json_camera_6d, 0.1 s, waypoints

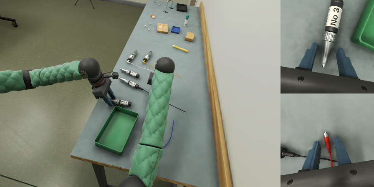R 85 -20 907, -11 46 88, 97 24 -1, 28. L -143 36 830, 33 68 65, -14 72 -68, 40. Camera 663, 9 -67 -73
{"right": {"position": [0.085, -0.020, 0.907], "rotation": [0.216, -0.856, 0.470, 0.971, 0.241, -0.007], "gripper": 0.028}, "left": {"position": [-0.143, 0.036, 0.830], "rotation": [0.932, -0.134, -0.336, -0.142, 0.720, -0.679], "gripper": 0.040}}

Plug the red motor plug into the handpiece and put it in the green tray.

{"right": {"position": [0.085, -0.019, 0.907], "rotation": [0.217, -0.854, 0.472, 0.970, 0.243, -0.005], "gripper": 0.000}, "left": {"position": [-0.143, 0.036, 0.830], "rotation": [0.931, -0.136, -0.340, -0.144, 0.718, -0.681], "gripper": 0.000}}
